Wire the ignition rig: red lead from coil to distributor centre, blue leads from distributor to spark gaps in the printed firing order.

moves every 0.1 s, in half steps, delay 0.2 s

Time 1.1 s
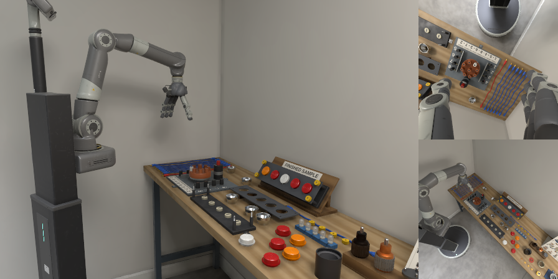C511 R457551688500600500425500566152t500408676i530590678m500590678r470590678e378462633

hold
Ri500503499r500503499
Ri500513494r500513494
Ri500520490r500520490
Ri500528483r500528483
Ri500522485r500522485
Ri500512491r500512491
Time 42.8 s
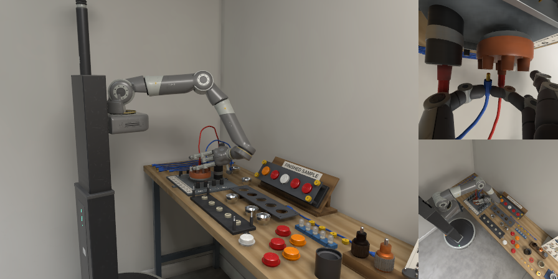C511 R496611684431532565432501427007t500482656i530596676m500513659r470595676e491507657

R502504502
R504508501
R504510501
R502508500
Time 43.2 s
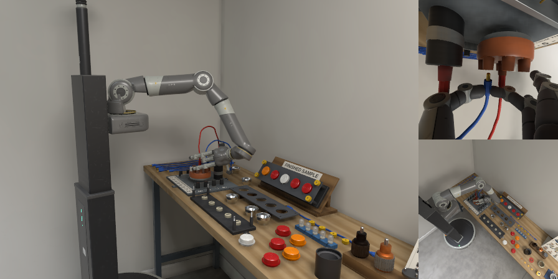C511 R496611684431532565432501427007t500482656i530596676m500513659r470595676e491507657

R498506502
R495504505
R495502507
R495502507
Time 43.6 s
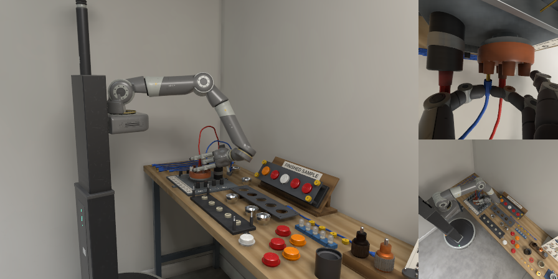C511 R496613684431532565432501427007t500482656i530596676m500513659r470595676e491509657

R500504500
R507506493
R512508490
R515508487
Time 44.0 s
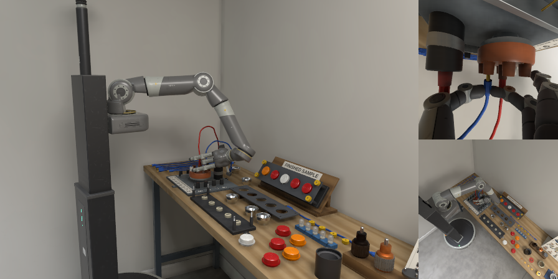C511 R496613684431532565431501427007t500482656i530596676m500513659r470595676e491509657

R515510487
R512510490
R509510494
R507512495
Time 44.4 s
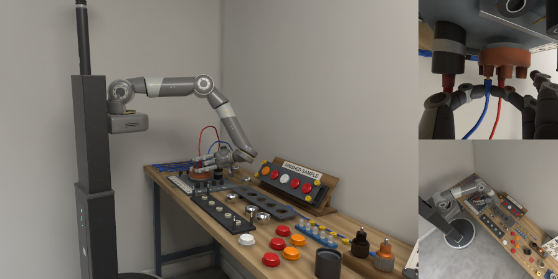C511 R498614682431532564432501427007t500483657i530596676m500513660r470595676e492512655

R505514497i500499500m500469477
R502518498
R502520498
R502520498498502500500
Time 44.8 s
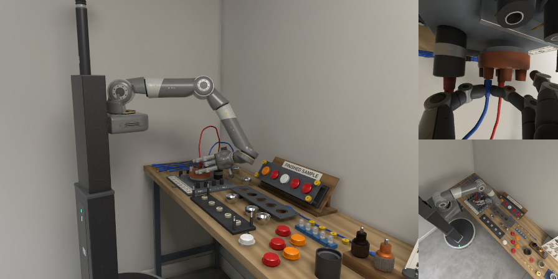C511 R499616682431532565432501427007t500483657i530595676m500513660r470595676e492513654

R502520498
hold
hold
R502506498t500514492m500476484
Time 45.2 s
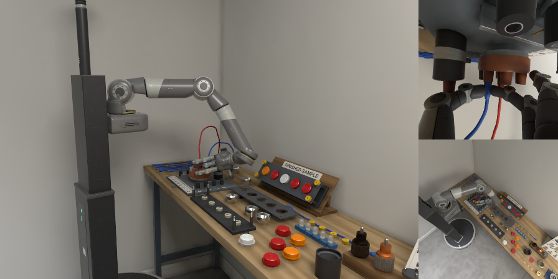C511 R499617682431532565432501427007t500483657i530595676m500513660r470595676e492515654

R500498500t500505498m500491496
R500498498t500499500m500501500
R502496498t500498500m500502500
R507492493t500496500m500503500
R513488486t500496500m500504500
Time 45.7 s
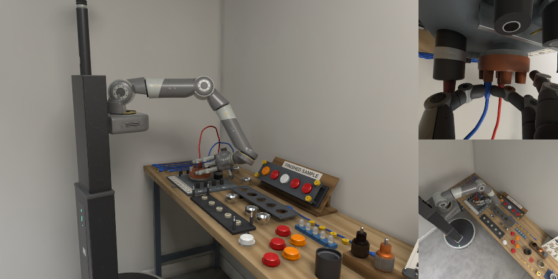C511 R499617682431532565431500427008t500482657i530595676m500513661r470595676e492514654

R520484480t500498500i500507497m500504500r500507497
R524478474t500498500i500518490m500504499r500517491
R518476459t500498500i500520489m500503499r500517490
R503474444500502500500t500498501i500519487r500515490
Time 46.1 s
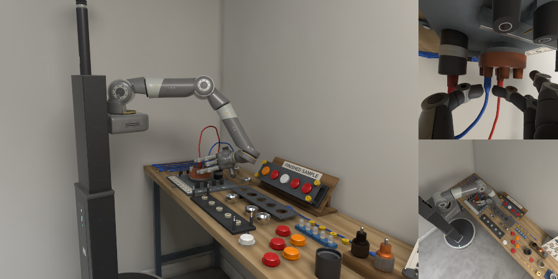C511 R502614679431532565432500427016t500479657i530596675m500518661r470596676e492513652

R463482440500510500500i500513491r500512491
R421492447500518500500i500509493r500512491
R393500475500522500500i500505496
R384506501500522500500i500502498r500505496e493466535
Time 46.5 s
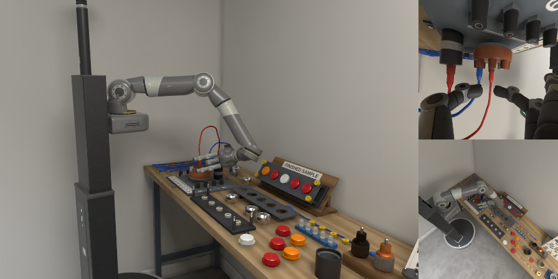C511 R503610670432533566430501428020t500477657i530617663m500520660r470614666e492508646

R382512519500520500500e494482542
R384512528500518500500e495490538
R389512537500516500500i500503497e496502542
R391514544498510498500e494506550
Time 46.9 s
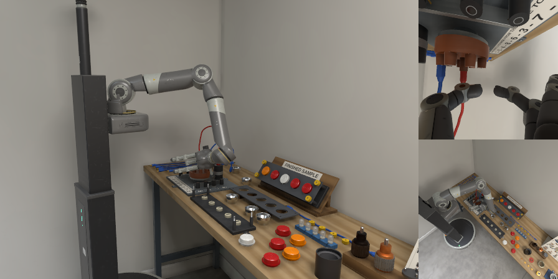C511 R476611667446533578418501443021t500477658i530623659m500521660r470625657e491500652

R395514555492496488500e483494584
R404510562486480477500r500501499e466474618
R420508564482468468500e450442618
R435508558480462465500e440416594
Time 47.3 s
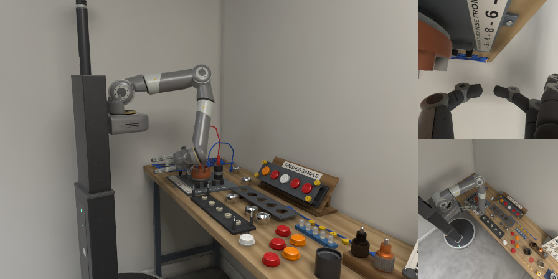C511 R452613676454536581414504449021t500477658i530622659m500521660r470624658e489500664

R446504555481460464500e430406576
R453502554481460464500e417408577
R455502554482460466500e405422587
R456504555484460468500
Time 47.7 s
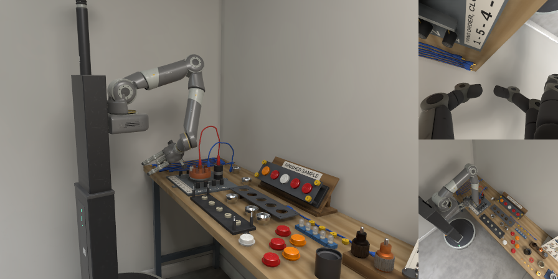C511 R437616689447559562433516427021t500477658i530622659m500521660r470623658e476484685

R460506555486462469500
R462506556486462467500
R462504558488462467500
R464506558488464467500
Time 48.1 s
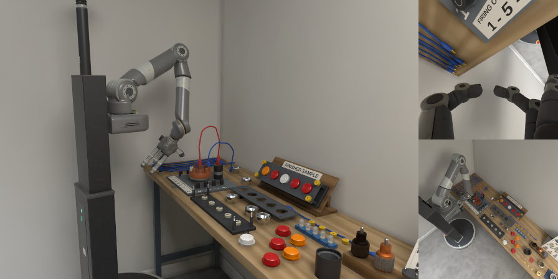C511 R427617700450578538463520409021t500477658i530622659m500521660r470623658e454469704

R468510557489464465500
R472514558491460464500
R476516558491460464500
R482522560491460462500
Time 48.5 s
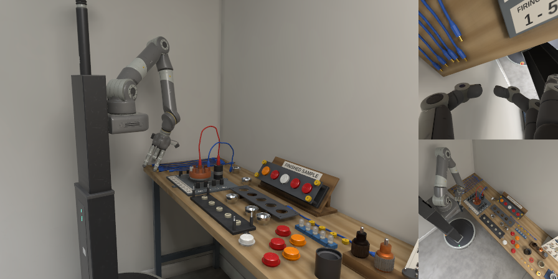C511 R420619713464592517496517401021t500477658i530622659m500521660r470623658e426460715

R490528561492460460500e376518528
R502542560493468466500
R512554553495478475500
R514554533499488485500
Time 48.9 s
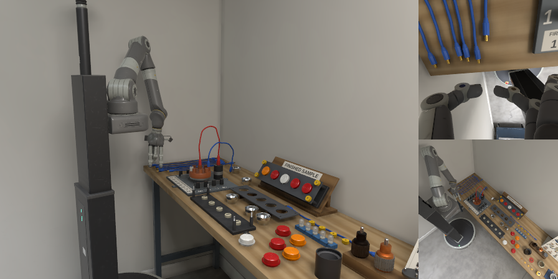C511 R416623724485599504527508404021t500477658i530622659m500521660r470623658e399460721

R509546514
R504528503
hold
hold
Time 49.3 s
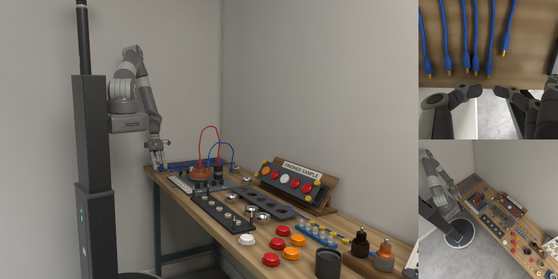C511 R418636733500600500541499409021t500477658i530622659m500521660r470623658e391471729

hold
hold
R502516498
R503532496500498500500
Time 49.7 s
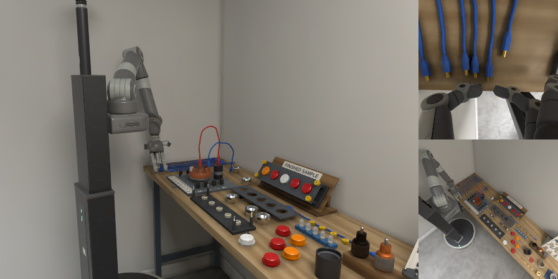C511 R418637733500600500541500409021t500477658i530622659m500521660r470623658e391472729

R504528499
R507518504
R519508508
R530504512
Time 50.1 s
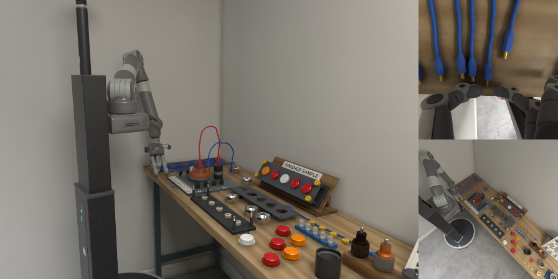C511 R419642733500600500542500409021t500477658i530622659m500521660r470623658e391477732

R539502518
R539502518
R525506509
R507510504t500505500i500503497m500496500
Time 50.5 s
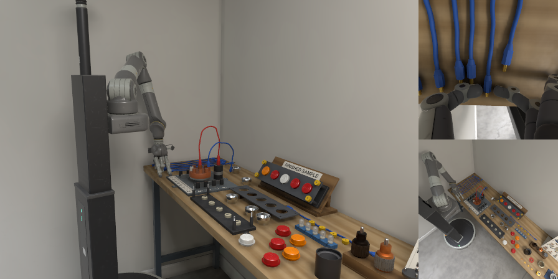C511 R424643735500600500542500409021t500477658i530622659m500521660r470623658e396479733

R500510500
R498510498m500496501
Rt500503501m500496501
Rm500496501
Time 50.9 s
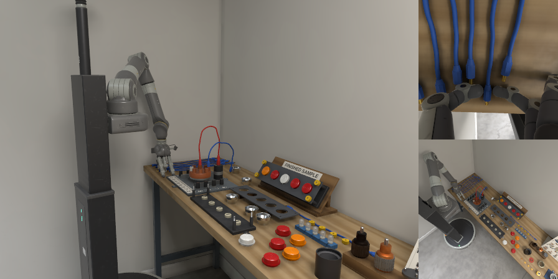C511 R428644737500600501542500409016t500479657i530622659m500518659r470623658e398480733

Rt500498501m500499501
Rt500505497i500501499m500490495r500499500
R498508498t500512493i500498502m500480488r500496503
R498506498t500518489i500494505m500473481r500493506
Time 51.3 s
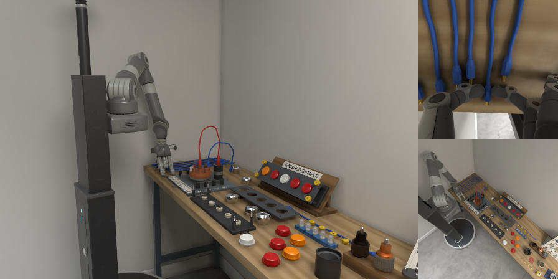C511 R428643737501600501542500409012t500480657i530622660m500516659r470623658e398480733

R498502500t500517490i500491507m500475483r500491507
Rt500518490i500490508m500474483r500490508
Rt500518491m500473483
Rr500492506
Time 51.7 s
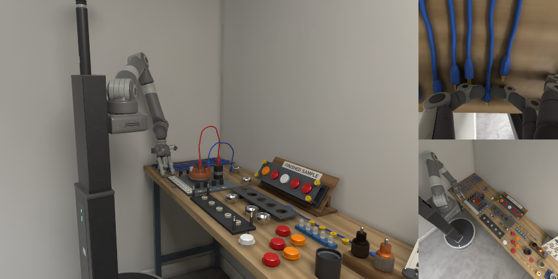C511 R428644736501600499542498409008t500482656i530619662m500513658r470620662e397480733

Ri500491507r500490507
hold
hold
R494504509
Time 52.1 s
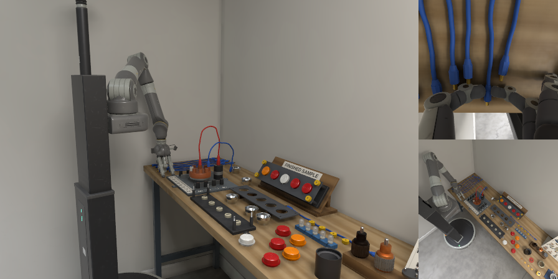C511 R428644736502600498542497409007t500483656i530616664m500514658r470616664e397480733

R494504511507502504500
Re496504501
Re479512504
Re475514505
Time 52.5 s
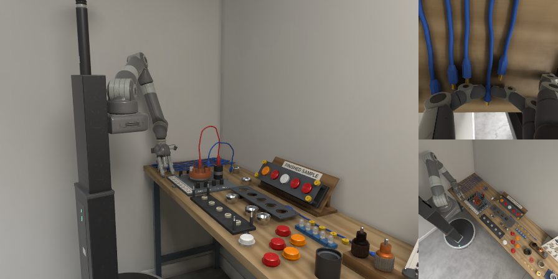C511 R428643735503600497542496409007t500483656i530614666m500514658r470614666e396480733

R494500511e483508503
R494486509e503484495
R497468504e515462485
R501450486e511450478
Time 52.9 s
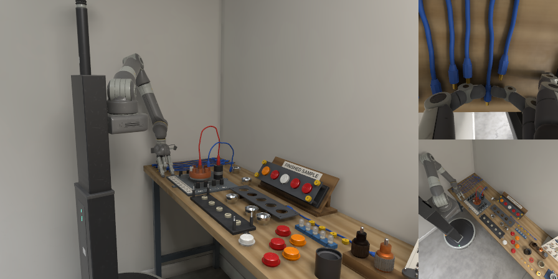C511 R428643736502600497542496409007t500483656i530612667m500514658r470612667e390482734

R505444466502500500500
R506462448487500493500
R511484435474500489500
R514494440466500485500
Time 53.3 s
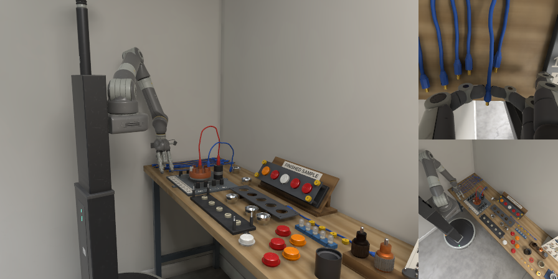C511 R428634732501600499542499409007t500483656i530607671m500514658r470603673e390473729

R516492452465500483500
R515490464463500482500
R519486467459500482500
R525480464451498478500
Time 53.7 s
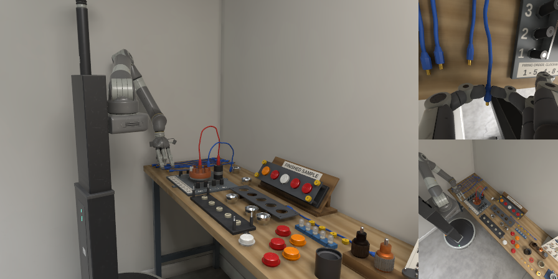C511 R431630719511597478541475412007t500483656i530607671m500514659r470603673e373478729

R530472463446498473500
R534466464442498472500
R538462465442500472500
R540462463442500472500e480612500
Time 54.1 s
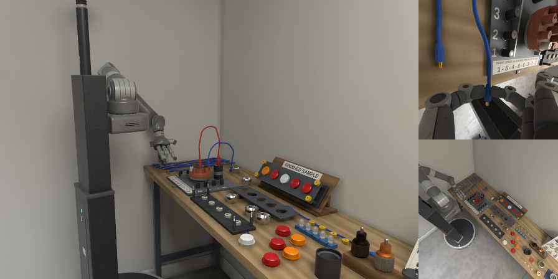C511 R436627712523584450536445424007t500483656i530607671m500514659r470603673e353498729

R538464463445500471500e494614499
R538464465448502465500
R538466465453506460500
R538468465460510455500
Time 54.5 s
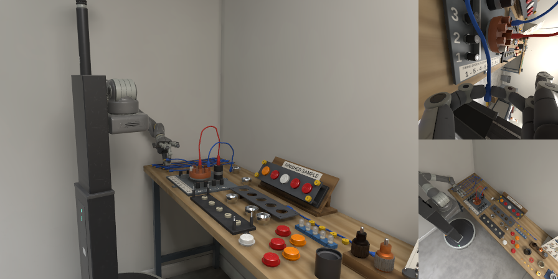C511 R445616702538545419518411459007t500483656i530607671m500514658r470603673e349521729

R538470465469512451500e542582502
R539470467480516447500e566548517
R545470470491518443500e589516532
R550472475501520443500e593498533
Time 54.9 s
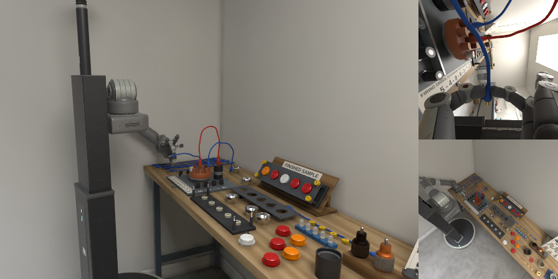C511 R453608695540505408484402488007t500483656i530607671m500514658r470603673e354541728

R553474480511518445500e588492528
R556480485519514447500e572494518
R561486492523512447500e570490516
R567492501525512446500e573490513
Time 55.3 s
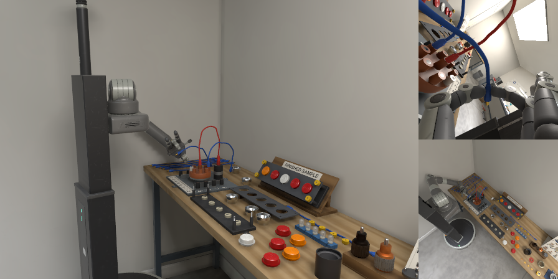C511 R463601689525491403443418493007t500483656i530607671m500514658r470603673e374543735

R570498506525512446500e570496508
R568504507525510448500e563506502
R564506507525510448500e555510499
R560508506525510448500e549506498
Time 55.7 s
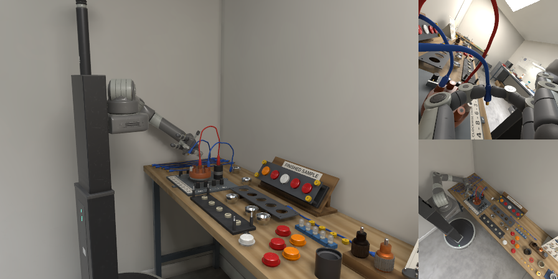C511 R477599689513501401414450488007t500483656i530607671m500514658r470603673e390541738

R555516499522508453500e544510496
R551530492518506463500
R538538485513504476500
R518538481e524512494
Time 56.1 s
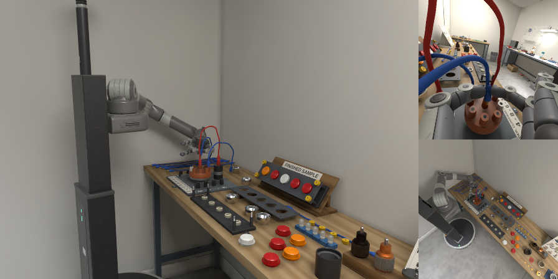C511 R491602690508515401401489491007t500483656i530607671m500514658r470603673e402543737

R504530482e513506498
R500514492
hold
R500500498500500500500
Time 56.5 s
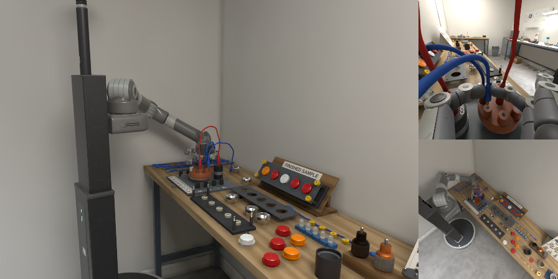C511 R496610686507519402400500493007t500483656i530607671m500514659r470603673e408546735

hold
hold
hold
R501502504
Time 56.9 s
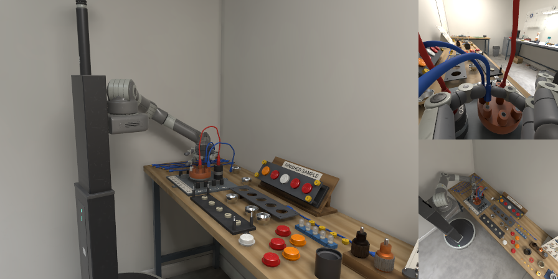C511 R496611686508519402400500492007t500483656i530607671m500514659r470603673e407547735

R501504506
R499508504
R498510500e510494500
R501508496e510494500
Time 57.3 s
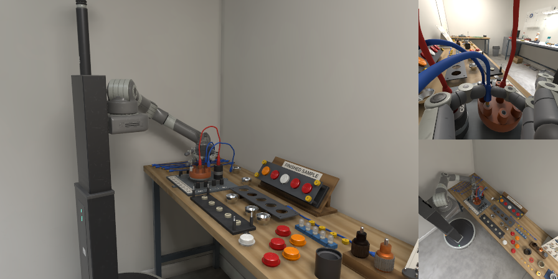C511 R496611687508519402400500492007t500483656i530607671m500514659r470603673e408547735

R501504494e504498501
R500504498
R499504506
R500506508
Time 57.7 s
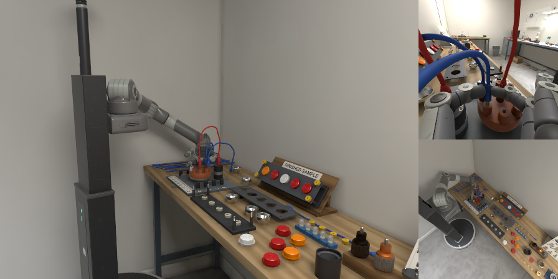C511 R496613686508519402400500492007t500483656i530607671m500514659r470603673e409546735

R500506508
R498508508
R499512506
R501514506i500501499m500472480r500505497
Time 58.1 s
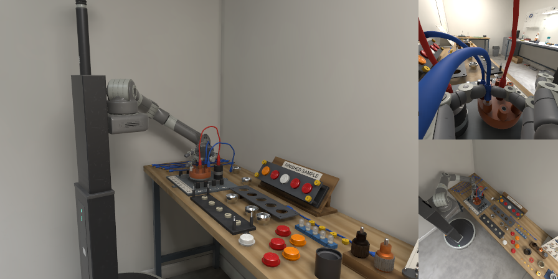C511 R496613688508519402400500492007t500483657i530607671m500514659r470603673e410547735

R499512506
R499512504
R499514504
R499516504
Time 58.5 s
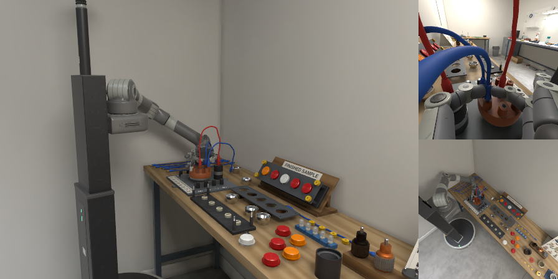C511 R495615688508518402400500492007t500483657i530604673m500514659r470606671e410547735

R499518504e512494500
R500516502e512494500
R500518502e507504497
R500518502
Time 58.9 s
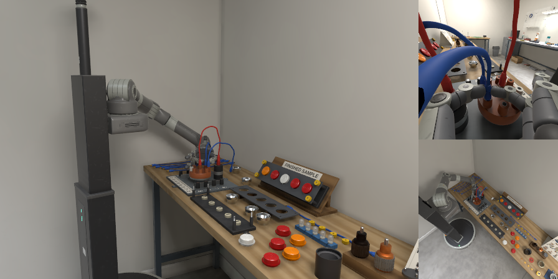C511 R495616688508518402400500492007t500483657i530603673m500514659r470608671e412547735

hold
hold
R500508500t500509495i500502499m500484492
R500498500t500499500i500501500m500499500
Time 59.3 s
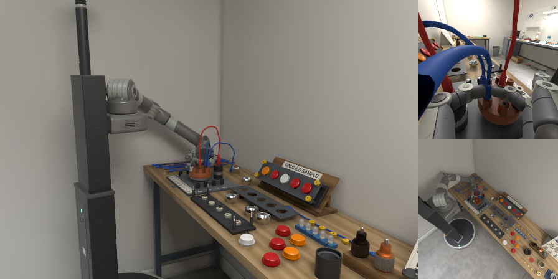C511 R495616688508518402400500492007t500484657i530603673m500514658r470608671e412547735

R500498500t500498500m500501500
R502496502t500498500m500502500
R500494508t500498499i500499501
R498490518i500500501m500501499r500501499
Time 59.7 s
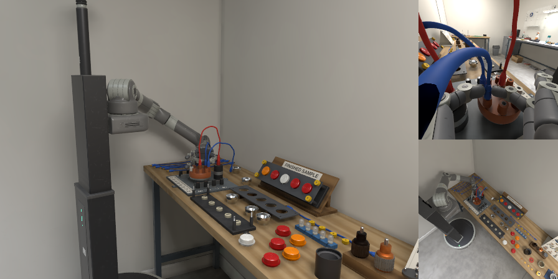C511 R495616688508519402400500492011t500481657i530603673m500516659r470608671e411546735

R498486530t500499500i500502499r500502499
R493484533t500497501i500509494m500503500r500508494
R476482518498500508500i500512491m500503501r500510492
R455482499498502518500i500509494m500503501r500508494
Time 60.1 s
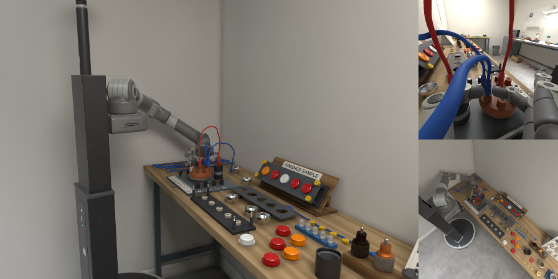C511 R495613693508519402400500492014t500480656i530605672m500517659r470608671e412545735

R434488481499502535500i500512491r500511491
R420496472500504551500
R413502477507504556500i500510492
R411506484515504556500r500503497
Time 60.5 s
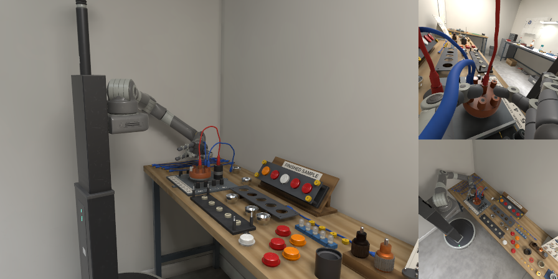C511 R483610692503520402402480493019t500478657i530617664m500520660r470620661e406539738

R408508492524504552500
R407510498533502549500i500502498
R410510500540498547500
R411510505543496541500
